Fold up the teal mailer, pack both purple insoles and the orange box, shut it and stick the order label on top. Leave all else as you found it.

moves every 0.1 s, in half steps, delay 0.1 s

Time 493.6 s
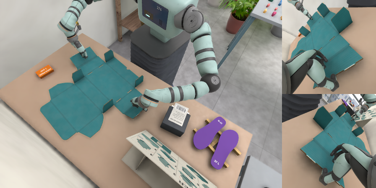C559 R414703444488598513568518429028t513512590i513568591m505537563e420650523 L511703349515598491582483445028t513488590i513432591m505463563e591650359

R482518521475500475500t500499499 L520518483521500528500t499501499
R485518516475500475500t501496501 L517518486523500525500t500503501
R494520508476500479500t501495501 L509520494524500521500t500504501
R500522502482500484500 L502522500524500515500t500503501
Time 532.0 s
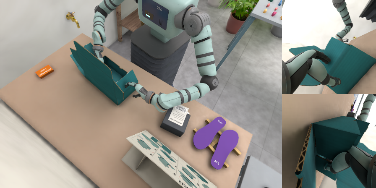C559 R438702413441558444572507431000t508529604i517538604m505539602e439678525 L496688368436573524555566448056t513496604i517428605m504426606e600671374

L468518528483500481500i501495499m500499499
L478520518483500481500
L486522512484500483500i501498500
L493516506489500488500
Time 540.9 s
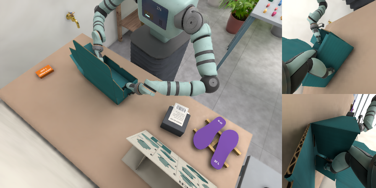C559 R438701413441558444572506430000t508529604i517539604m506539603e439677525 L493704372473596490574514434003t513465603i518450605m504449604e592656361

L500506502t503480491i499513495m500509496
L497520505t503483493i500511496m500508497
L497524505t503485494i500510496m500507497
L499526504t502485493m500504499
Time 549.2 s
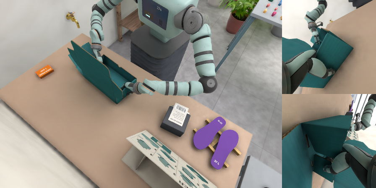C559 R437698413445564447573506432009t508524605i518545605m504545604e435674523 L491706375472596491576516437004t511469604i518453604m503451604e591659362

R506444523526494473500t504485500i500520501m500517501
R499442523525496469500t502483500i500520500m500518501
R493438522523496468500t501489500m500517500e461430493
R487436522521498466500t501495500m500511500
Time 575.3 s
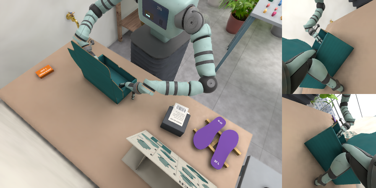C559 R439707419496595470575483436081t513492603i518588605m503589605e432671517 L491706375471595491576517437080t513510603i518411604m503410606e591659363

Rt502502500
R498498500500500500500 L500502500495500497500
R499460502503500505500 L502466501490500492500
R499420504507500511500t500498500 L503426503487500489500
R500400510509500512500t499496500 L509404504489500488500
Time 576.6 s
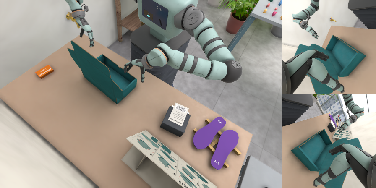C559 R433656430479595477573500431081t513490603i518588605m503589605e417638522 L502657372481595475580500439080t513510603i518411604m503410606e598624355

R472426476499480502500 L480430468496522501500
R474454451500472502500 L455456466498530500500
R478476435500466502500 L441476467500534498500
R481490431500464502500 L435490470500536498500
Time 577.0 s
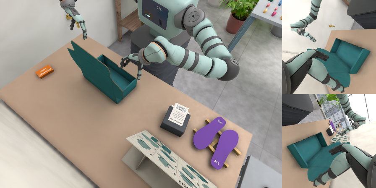C559 R427642423482595474583501445081t513490603i518588605m503589605e414630513 L495643365476594477567499426080t513510603i518411604m503410606e592620353

R485496430502464501500 L434496473500536498500
R487498429502464501500 L434498473500534498500
R490498441500470502500 L445500478500528498500
R494500468498484500500 L473502490498516499500
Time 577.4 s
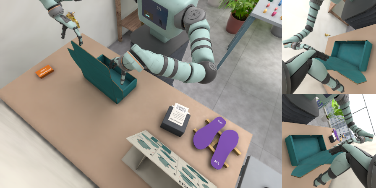C559 R423641407490595471595501470081t513490603i518588605m503589605e416627491 L481642359473595485545498411080t513510603i518411604m503410606e571623351

L494500499
hold
R503500503500502502500
hold
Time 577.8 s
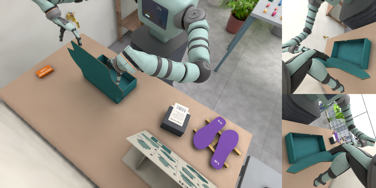C559 R423640405491595470597501474081t513490603i518588605m503589605e417626486 L478642358473595485541497409080t513510603i518411604m503410606e565622352

hold
R500502502
hold
R503500505
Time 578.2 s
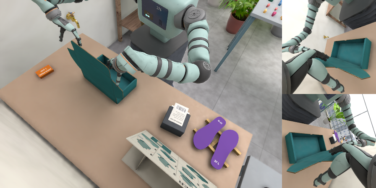C559 R423641404490595471596502473081t513490603i518588605m503589605e417626486 L478642358473595485541497409080t513510603i518411604m503410606e565622352

hold
hold
hold
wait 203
R502538500 L500534502
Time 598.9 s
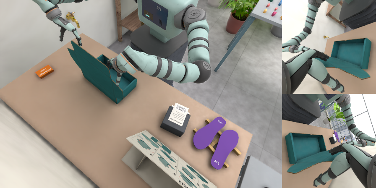C559 R423641405490595471596502473081t513490603i518588605m503589605e417626486 L478642358473595485541497409080t513510603i518411604m503410606e565622352

R502578500500498502500 L500570502
R500594500 L500584500
R502586501498502500500 L500582502500496502500
R504548501495512497500 L501548506503486505500
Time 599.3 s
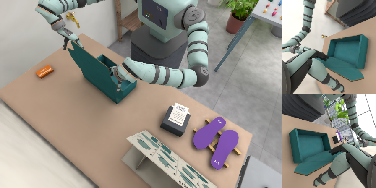C559 R423657404490595471597502474081t513490603i518588605m503589605e418635487 L478657358473595485542498409080t513510603i518411604m503410606e566630352

R507512502494524493500 L502512508506476507500
R510496508494530491500 L505496511506470509500
R513496511491532490500 L508494515506468509500
R515494511491534490500 L508496517508466508500
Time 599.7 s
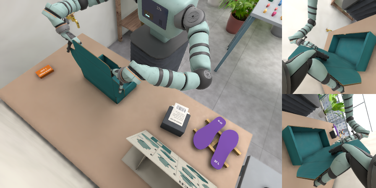C559 R424660405489594469592497460081t513489603i518588605m504589605e418641493 L478660359471594484555503417080t512510603i518411604m504410606e572635353

R517494510491534490500e500524535 L507496519509466510500t501500500
R520494507491534490500 L505494519507466511500m498500499
R522496505494534491500m498501500 L503494522507466511500t503499501
R524496505492534492500t503501501m497501500 L500494525509466510500t504499501m497499499
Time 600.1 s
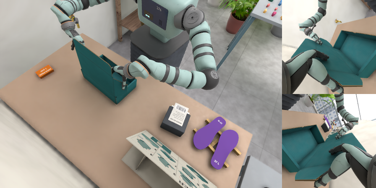C559 R428659407487593466576487436081t511489603i518588605m505588605e418646501 L479659363469593481576512436080t510512602i518411604m505412605e579636353

R525496502491532490500m497502500 L496496526509468510500
R529496499491530490500t504502501 L494496526506470509500t504498501m497498500
R528496497494528491500t504503501m497503500 L492496527506472509500t504497501
R528498495494524493500 L488496528506476509500m498497500
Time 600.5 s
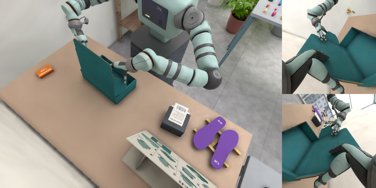C559 R433658406485592464558478421081t512489603i518588605m503589606e419648506 L478658368467592479588521456080t512512603i518411604m503412605e583636353

R527498491495520495500t504502500m498503499 L486498526505480505500
R526498488497514497500m499502499 L485500522503486503500
R524498488498508499500 L485500522503490503500
R518500489498504499500t502502500 L487500515m501499500
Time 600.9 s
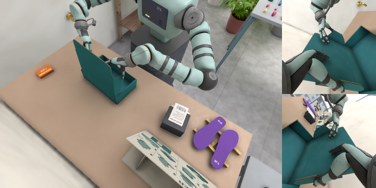C559 R439657404484592463546474415081t514490603i518588605m502590605e419650505 L475657373467592477591526469080t514511603i518411604m502410605e579638353

R511500495t502503501m500501500 L494500508m501500500
R495496505500498502500t503504501m501501500 L507496496498504499500
R481492513503492503500t503505501 L517492484497510497500t501498500
R476488518505482505500t501504501m501500500 L521488478497516495500
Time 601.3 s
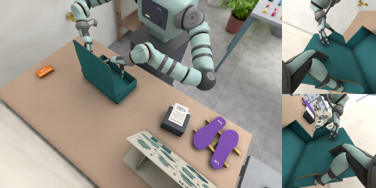C559 R439657404483591463547474416081t515491603i518588605m502591605e419650504 L475657374467592478591525468080t514511603i518411604m503410605e578638353

R478484518506476507500m501499500 L522486480494524493500t500497500
R481484515506472509500t499502500 L517484486492530492500t501497500
R486482512506470509500t498502500 L512480489494530491500t501497500
R492468508506472507500t498501500 L511468493494526493500t500498500
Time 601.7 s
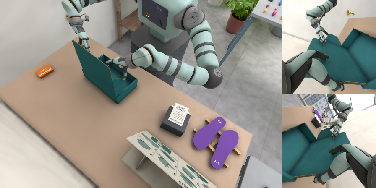C559 R434654407485592464563481425081t515494603i518588605m504590605e417645506 L479654370468592480585519450080t515508603i518411604m503410605e582632352

R495452505505480505500 L509454496495520495500
R497444505503490503500t499497500 L506446499497512497500t498503501
R501448504t499496500 L502446501t498504500
R502468501 L500466502
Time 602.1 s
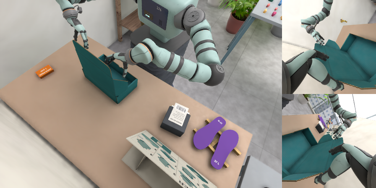C559 R433643408487593465573485433081t514493603i518588605m504590605e416637503 L480643368468593481578514439080t514508603i518411604m503410605e580626352

Rt499497499
Rt500499500
Rt500499500
hold
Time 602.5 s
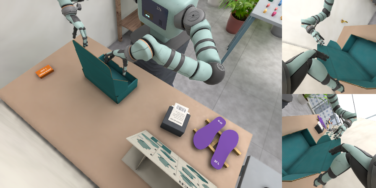C559 R433641408487593465573485433081t513489603i518588605m504590605e415634502 L480641368468593481578514439080t513510603i518411604m503410605e579624351

hold
R500500502
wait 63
R502494501 L502494501
R503480503e503474503 L503480503e501484504
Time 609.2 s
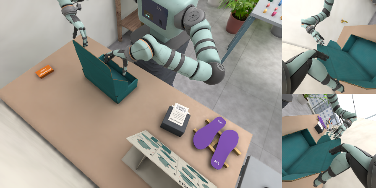C559 R433641408487593465573485433081t513489603i518588605m504590605e415634502 L480641368468593481578514439080t513510603i518411604m503410605e579624351

R503464503e506448509 L503462503e502466508
R503452505e508436508 L503452505e502454510
R503452505e508442506 L503454503e500456510
R500460500e509450502 L500460500e500462508
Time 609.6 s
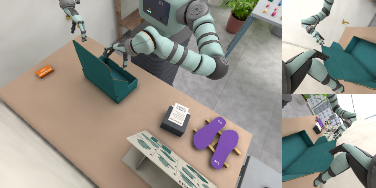C559 R434631409487593465573485433081t513489603i518588605m504590605e416625503 L480631369468593481578514439080t513510603i518411604m503410605e580617353

R500474498e509458502 L498474499e500468508
R500490498e506478501
Re502494500
R500504502 L502502500
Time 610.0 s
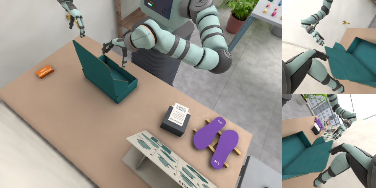C559 R433627408487593465573485433081t513489603i518588605m504590605e418616504 L480627369468593481578514439080t513510603i518411604m503410605e580610354

hold
hold
hold
hold
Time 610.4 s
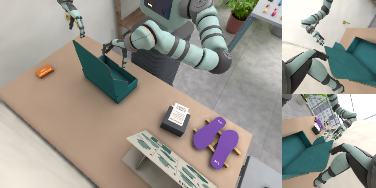C559 R433627408487593465573485433081t513489603i518588605m504590605e418616504 L480627368468593481578514439080t513510603i518411604m503410605e580610354

hold
hold
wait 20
R471500542502502500500 L544500479502480501500
R442500582503506497500 L590500455504460501500
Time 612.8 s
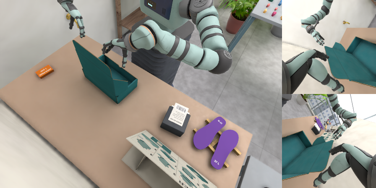C559 R432627409487593465573485433081t513489603i518588605m504590605e418616504 L481627368469593481579515441080t513510603i518411604m503410605e580610354

R435500598505508497500 L608500451504454501500
R440506599507510496500 L606502452504454499500
R451530594513514493500 L599510451506450499500
R470556590516520490500 L591518451506446501500
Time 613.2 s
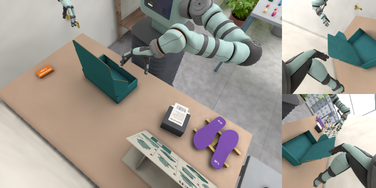C559 R419628430487595470567486427081t513489603i518588605m504590605e418614523 L504627356476594474595517472080t513510603i518411604m503410605e604603359

R497578579519526487500 L584522455506446501500
R517588568521530487500 L579526462506446499500
R525594560521530487500 L576530465504446499500
R526594555521530487500 L572532464504446499500
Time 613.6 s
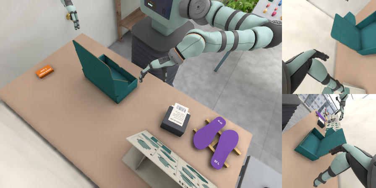C559 R419646447493599486550492414081t513489603i518588605m504590605e422614540 L522633346487595471597518514080t513510603i518411604m503410605e621590371

R524584550518526489500 L568532465506446499500
R518568541514520490500 L568532465506446501500
R510538522509512494500 L570534465506444501500
R504510507 L570534465506444501500
